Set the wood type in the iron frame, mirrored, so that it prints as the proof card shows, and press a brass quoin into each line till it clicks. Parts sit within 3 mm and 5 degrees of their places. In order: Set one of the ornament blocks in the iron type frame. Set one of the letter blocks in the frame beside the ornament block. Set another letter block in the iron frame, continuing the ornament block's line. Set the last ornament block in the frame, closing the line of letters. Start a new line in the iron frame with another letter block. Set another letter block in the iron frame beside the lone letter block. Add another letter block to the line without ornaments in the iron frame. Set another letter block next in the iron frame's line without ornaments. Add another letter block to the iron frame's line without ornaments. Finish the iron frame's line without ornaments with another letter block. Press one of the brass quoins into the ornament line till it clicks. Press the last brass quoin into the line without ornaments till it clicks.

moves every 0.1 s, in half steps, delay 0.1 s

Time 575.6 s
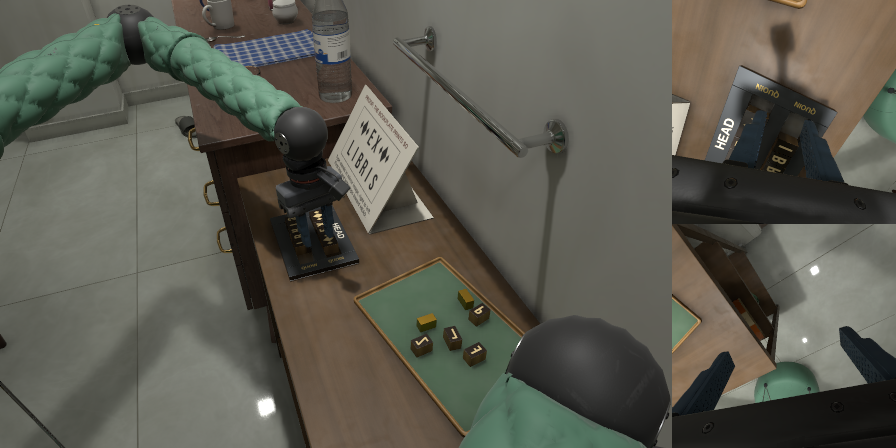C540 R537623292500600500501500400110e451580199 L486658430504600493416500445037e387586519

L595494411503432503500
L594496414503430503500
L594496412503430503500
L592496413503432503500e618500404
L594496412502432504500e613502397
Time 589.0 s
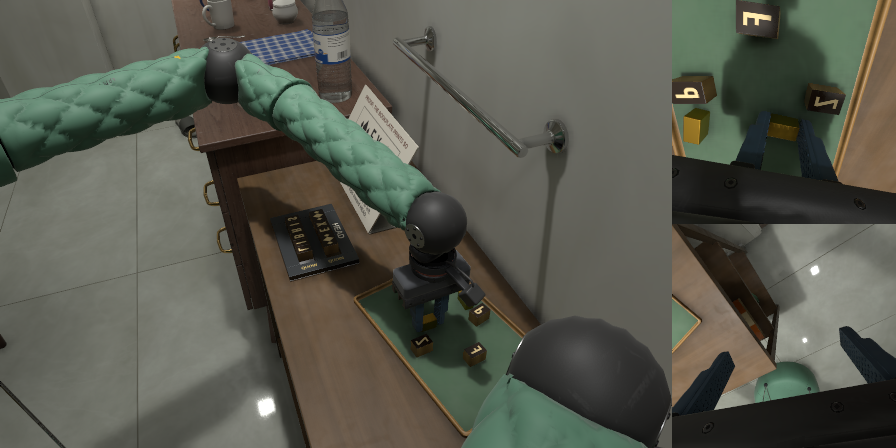C540 R537622292500600500501500400110e451579199 L530670390500600500407500464029e442590478

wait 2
L498480501
L494462502
L486440512
Re510508513 L471432529e482472520
L451444555499502503500e465476540
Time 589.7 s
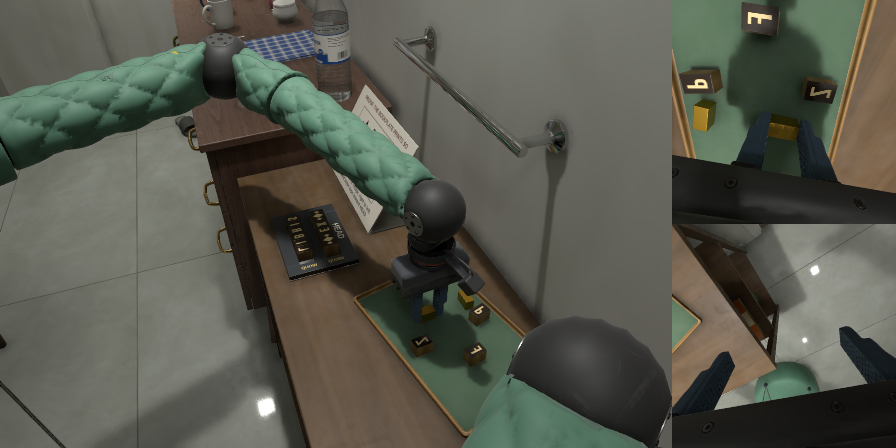C540 R537623292500600500501500400110e451579199 L529663391500600500407500464029e440588480

L431468574498504505500e444492560
L418490590499504507500e429504570
L411494599499504507500
L405498601499504507500
L407498599499504507500
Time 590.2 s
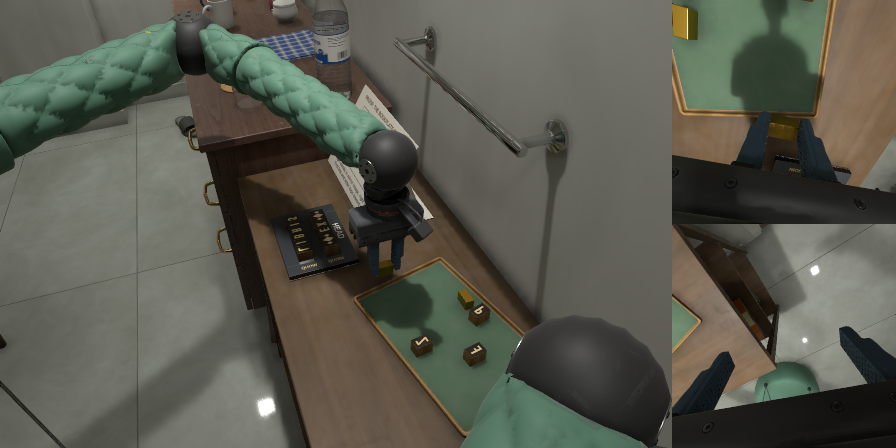C540 R537622292500600500501500400110e451580199 L511656411497600499406497467029e421584498

L417498588499504507500
L432502571499502507500e434504540
L453516549500502504500
L473528528
L487530512
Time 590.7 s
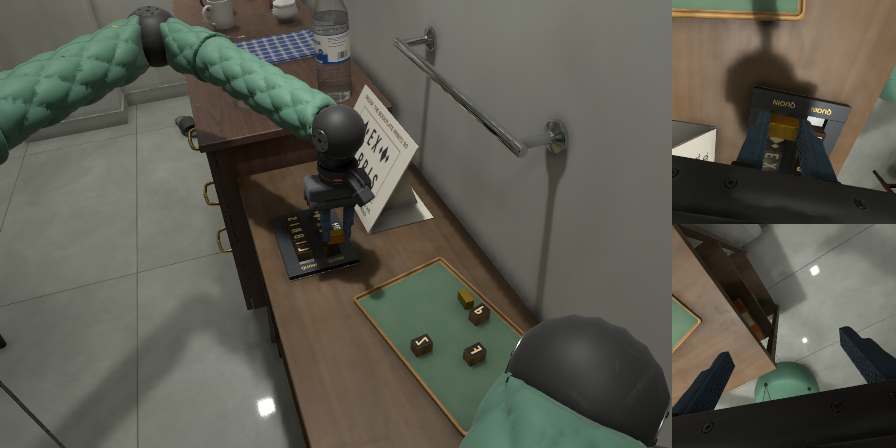C540 R537622292500600500501500400110e451580199 L492657433492600497405491470029e399585513

L495524504
L497510499
hold
hold
hold
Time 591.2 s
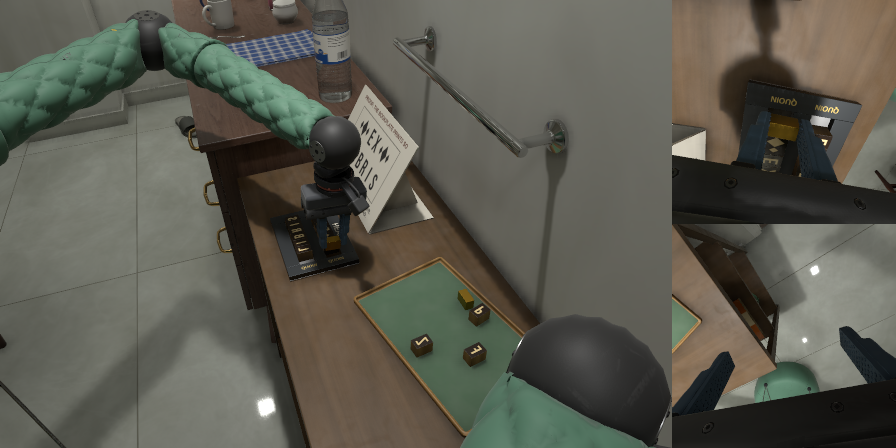C540 R537623292500600500501500400110e451580199 L490663434492600497405491470029e397587514

hold
hold
L499498498
hold
L498496496
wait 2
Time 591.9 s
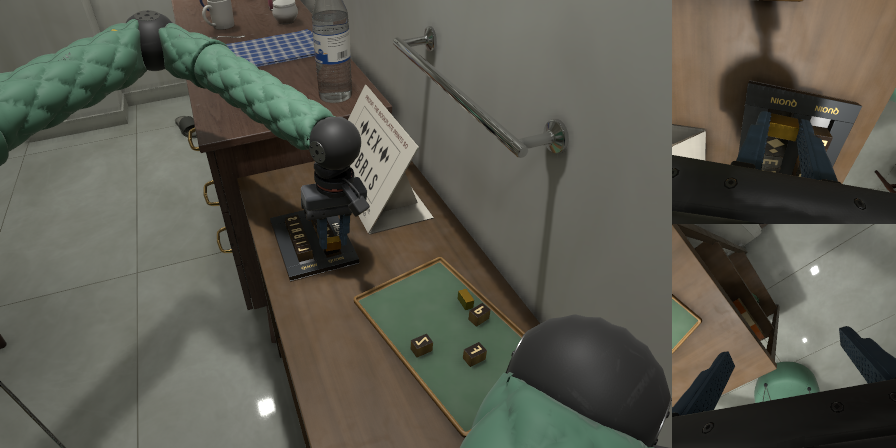C540 R537622292500600500501500400110e451580199 L490663434492600497405491470029e397587514

hold
L498502501
L497508503
L496512506
L498510505
L499508503
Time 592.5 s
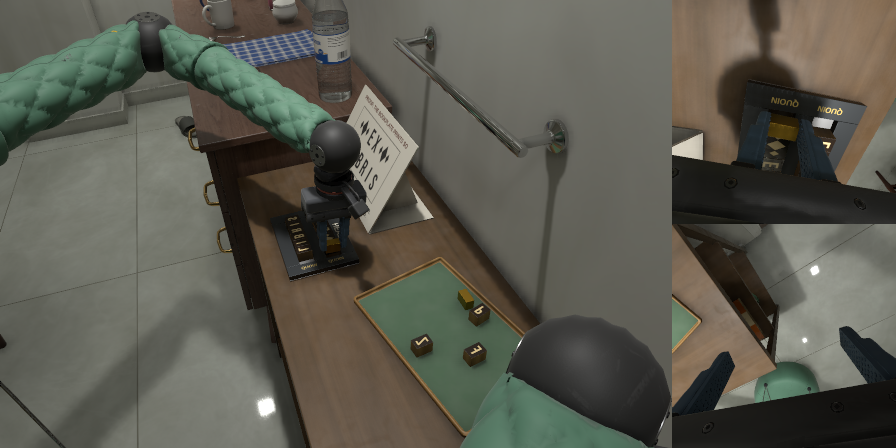C540 R537622292500600500501500400110e451580199 L490666435491600497405491470029e397588514

L498504501
L500502500
L502500499
L501502497500502496500
L498504496503502490500
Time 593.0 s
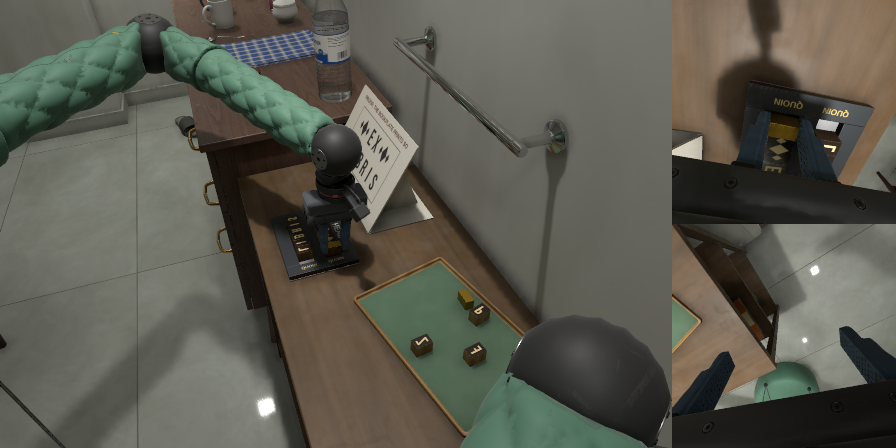C540 R537622292500600500501500400110e451580199 L490667436492600498405491470029e397589514

L497508497504500488500
L497512497503500490500
L497510497502500495500
L497506499
L497508499
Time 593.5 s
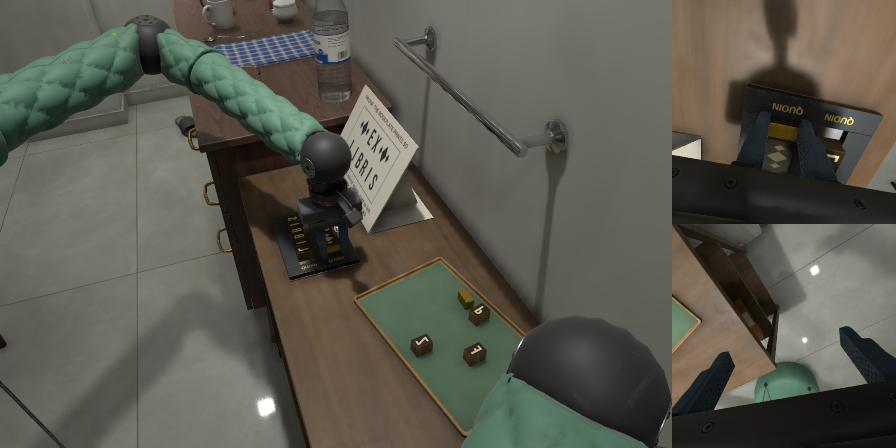C540 R537623292500600500501500400110e451580199 L490670435499600500404499470029e395590515

L497512499
hold
hold
hold
L497504499e511498495
L497498499
